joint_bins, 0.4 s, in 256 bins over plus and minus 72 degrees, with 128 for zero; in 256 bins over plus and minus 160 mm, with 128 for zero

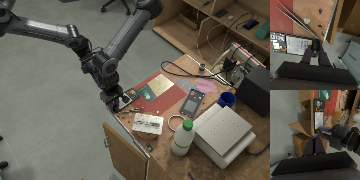R joints 93 19 -128 122 -35 -57 -130, 432 -20 831, 63 28 -72, 58 46 68, 11. L joints 87 0 -119 65 -63 9 2, 529 15 769, 0 1 -100, 42 -91 -1, 26. Torso joints 372. Camera 1137 -33 1696, -58 15 -80, 26 97 -1

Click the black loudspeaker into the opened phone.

128 128 128 128 128 128 128 0 129 129 128 129 128 128 128 63 128
